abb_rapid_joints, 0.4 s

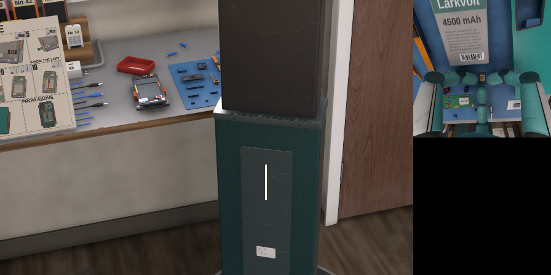R joints -17 -2 93 37 -77 109, 361 153 1, 0 0 -100, -10 -99 0, 20, tips 0 -18 137, 16 9 137, -16 9 137. Torso joints 821. Base. Camera -1395 -237 979, 80 24 -55, 26 -96 -5
MoveAbsJ [-16.8,-1.9,93.1,37.5,-76.6,108.6], vmax, fine, tool0;
g_MoveTo 20.4;
Set_thumb [0.0,-18.3,136.6];
Set_index [16.1,9.3,136.7];
Set_middle [-16.0,9.3,136.7];
Set_torso [821.4];
Set_base [0.0,0.0,0.0];

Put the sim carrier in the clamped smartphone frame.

MoveAbsJ [-16.8,-1.7,91.9,37.6,-75.8,107.9], vmax, fine, tool0;
g_MoveTo 17.1;
Set_thumb [0.0,-15.3,136.5];
Set_index [13.1,8.3,136.5];
Set_middle [-13.0,8.2,136.5];
